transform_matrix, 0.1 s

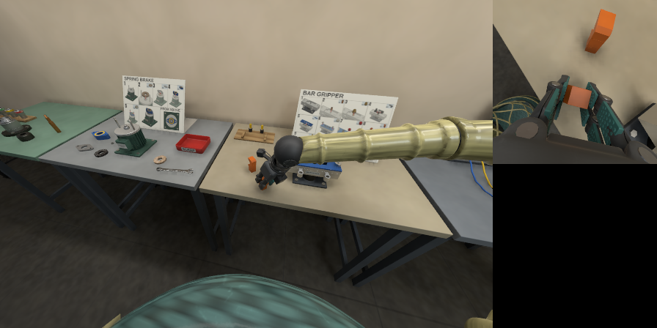R 580 56 44, 29 28 -91, 69 -72 0, 31. Base. Camera 131 20 532, 72 18 -67, 24 -97 0
matrix: 0.658 0.693 0.294 0.580 0.633 -0.721 0.282 0.056 0.407 0.000 -0.913 0.044; gripper: 0.031
base: 0.000 0.000 0.000

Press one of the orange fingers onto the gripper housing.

matrix: 0.658 0.692 0.295 0.580 0.633 -0.721 0.281 0.056 0.407 0.002 -0.913 0.049; gripper: 0.000
